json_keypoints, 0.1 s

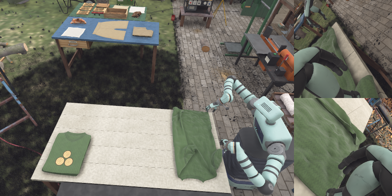R 527 -199 78, 1 -1 -100, 100 1 1, 40, tips 13 13 104, 18 65 105, 4 65 105. L 495 172 89, 0 0 -100, -11 99 0, 41, tips 13 -12 104, 18 -66 105, 3 -66 105. Base. Camera 1108 909 1372, 1 -69 -73, -100 -6 4
{"right": {"points": [525.3, -197.8, 198.4, 496.8, -199.0, 78.1, 556.5, -198.5, 78.7], "thumb": [12.7, 13.0, 104.3], "index": [17.6, 65.3, 105.5], "middle": [3.5, 65.4, 105.5]}, "left": {"points": [495.3, 172.3, 208.7, 492.2, 202.8, 88.7, 498.7, 141.7, 88.7], "thumb": [12.6, -12.1, 104.3], "index": [18.0, -65.9, 105.1], "middle": [3.4, -66.4, 105.2]}, "base": [0.0, 0.0, 0.000]}

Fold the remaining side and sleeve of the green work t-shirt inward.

{"right": {"points": [525.2, -197.4, 197.2, 495.8, -198.8, 77.0, 555.9, -198.3, 77.4], "thumb": [12.2, 13.3, 104.3], "index": [17.6, 65.5, 105.5], "middle": [3.6, 64.7, 105.4]}, "left": {"points": [495.0, 171.7, 208.0, 491.7, 202.6, 88.1, 497.7, 141.1, 88.0], "thumb": [12.7, -12.2, 104.3], "index": [17.9, -65.7, 105.1], "middle": [3.5, -66.5, 105.2]}, "base": [-0.1, 0.0, 0.000]}
